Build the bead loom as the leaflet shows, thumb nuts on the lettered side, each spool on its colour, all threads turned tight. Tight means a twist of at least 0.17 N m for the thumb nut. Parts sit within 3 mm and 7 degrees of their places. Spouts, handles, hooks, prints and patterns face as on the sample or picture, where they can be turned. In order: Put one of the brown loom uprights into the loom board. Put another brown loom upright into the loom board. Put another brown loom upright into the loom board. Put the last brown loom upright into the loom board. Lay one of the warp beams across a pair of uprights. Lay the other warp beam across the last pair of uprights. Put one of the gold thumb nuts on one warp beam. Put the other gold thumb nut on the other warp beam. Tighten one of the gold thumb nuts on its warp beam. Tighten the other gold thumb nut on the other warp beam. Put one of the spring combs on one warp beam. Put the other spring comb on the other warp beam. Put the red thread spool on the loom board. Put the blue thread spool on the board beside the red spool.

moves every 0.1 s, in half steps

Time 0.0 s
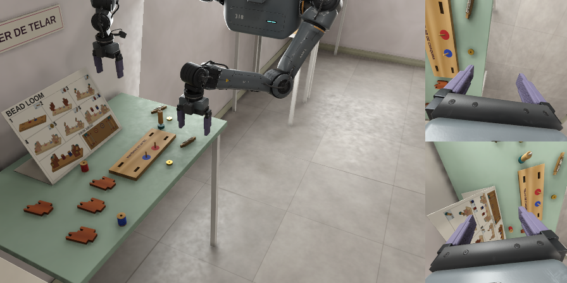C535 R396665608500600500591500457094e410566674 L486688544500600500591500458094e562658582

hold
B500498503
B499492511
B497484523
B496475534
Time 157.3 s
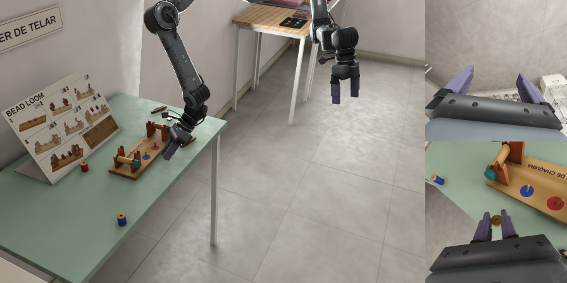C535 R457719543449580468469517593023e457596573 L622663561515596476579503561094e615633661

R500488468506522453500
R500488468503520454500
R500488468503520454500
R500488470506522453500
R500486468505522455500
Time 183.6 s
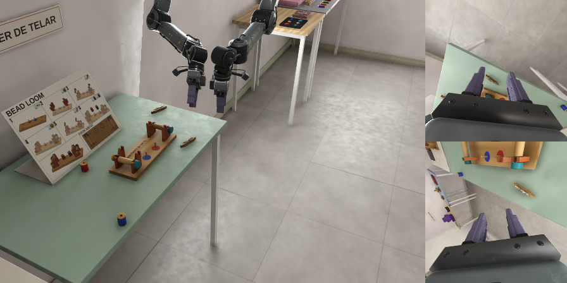C535 R474692597490571430510571570043e433641708 L504690587500600500485500401048e552626665

B506480430
B505482436
B504484444
B503487455
B503491467
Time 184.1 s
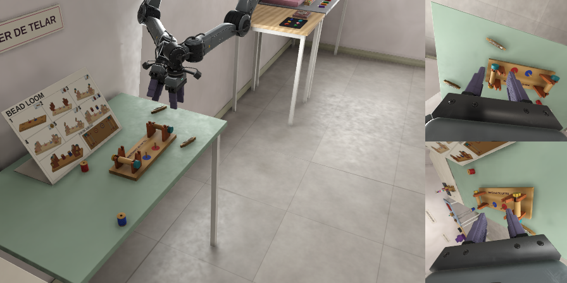C535 R435692608475570434525571566043e418641727 L463690592500600500464500407048e524626658

B502495481
hold
hold
hold
hold
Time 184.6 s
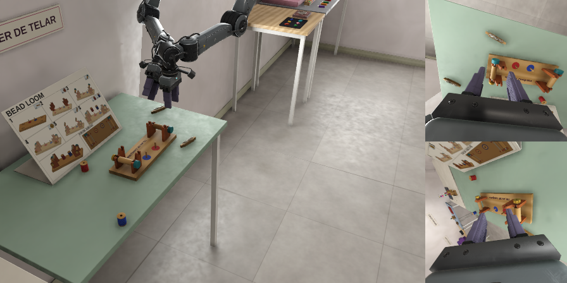C535 R432692610474570434527571565043e417641730 L459690593500600500463500407048e521626658

hold
hold
hold
R500508500e500508500 L500508500e500508500
R500522500e500522500 L500522500e500522500
R502538501e500536500 L502538501e500536500
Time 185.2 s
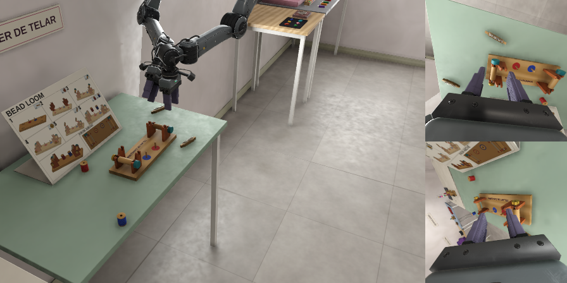C535 R432694610474570434527571565043e417643730 L459692593500600500463500407048e521628657

R500548500e502542501 L500548500e501540498
R500550500e503542499 L500550500e501540498
R500544500e500540500 L500542500e500540500
R500540500e500540500 L500540500e500540500
R500536500e500540500 L500536500e500540500
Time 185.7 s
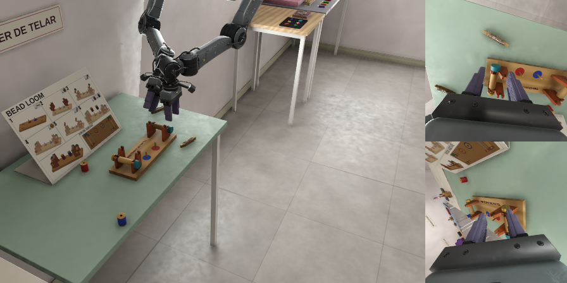C535 R432708610474570434527571565043e417655730 L459706593500600500463500407048e521640657

R500524500e497538501 L498524499e499540502
R500508500
L500502500
hold
hold
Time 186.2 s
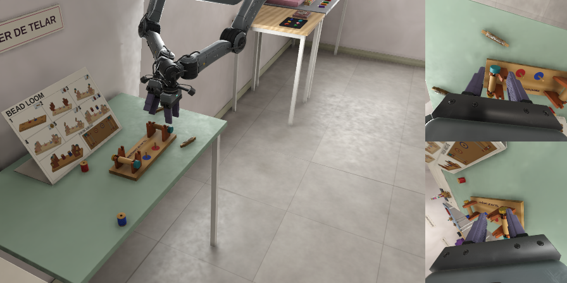C535 R432710610474570434527571565043e417660730 L459708593500600500463500407048e521645657

hold
R497504501 L497500501
L496500501
R497502501 L496502501
R500502500500502500500
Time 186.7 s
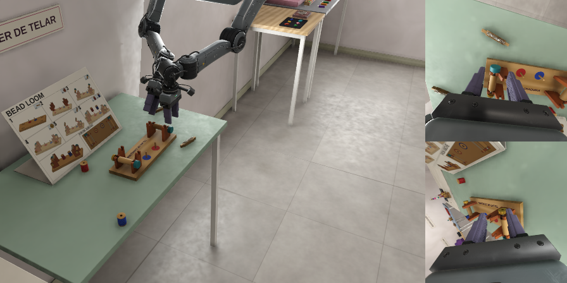C535 R431711610474570434527571565043e416660730 L459708593500600500463500407048e520644657

R500502500
R500500500
hold
hold
hold
R498514493 L500516500
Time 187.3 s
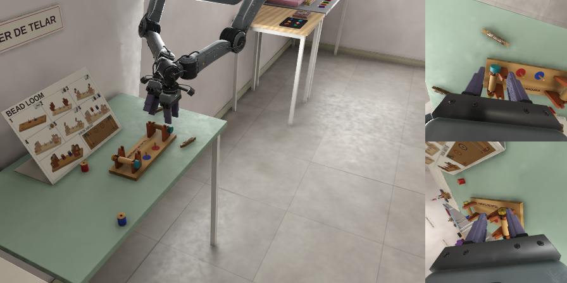C535 R431711610473570434527571565043e417660730 L459708593500600500463500407048e520644657

R496526486 L503532499501502498500
R496534482502500501500 L503542497
R494536481502500501492 L501542496500500500492
R495532483 L498538499
R500526487 L495530502
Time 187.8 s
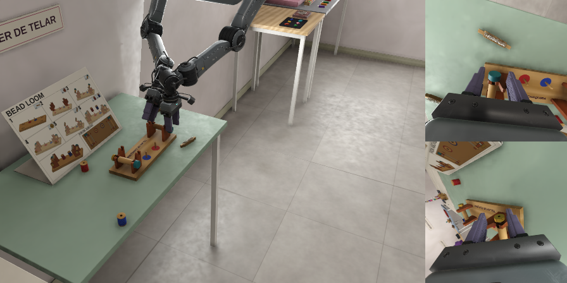C535 R430719606473571435527570566043e420659725 L459719593501600500462501408048e519641654

R500520487 L495526502
R501518490 L495524502
R500512494 L496514501
hold
R500500500
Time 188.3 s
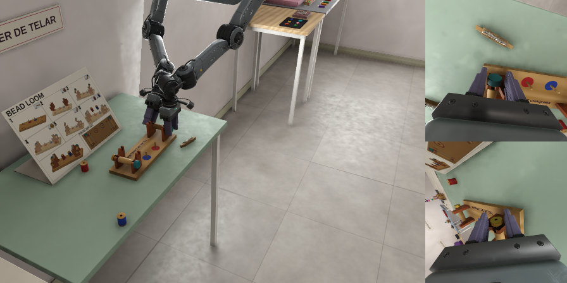C535 R430723603473571435527570566035e423659722 L458724593501600500462500407041e517639653

hold
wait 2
R500500500500500500465 L499500502500502500460
hold
L500500500500500500500
hold
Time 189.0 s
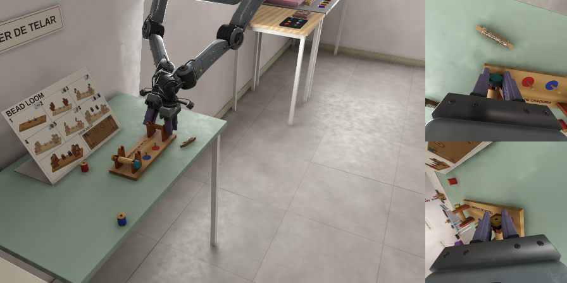C535 R430723603473571435527570566024e423659722 L458724593501600500462500408029e517639653

L500500500
hold
R499500502505500498500 L501500498492500504500
R499502502515500493500 L501500496478500509500
R501502503527500488500 L503502492463498515500
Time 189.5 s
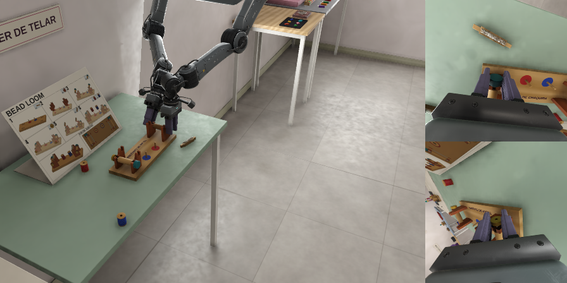C535 R430723603476577441530564571024e423659721 L458724593496599489462488408028e522645657

R501502503539500486500 L501500490449498520500
R499502502545500482500 L501500492441500524500
R499502504545500482500 L499498496438502525500
R497502503545500482500 L497498497438504525500e582514497
R497502503546500482500 L499500497440504526500
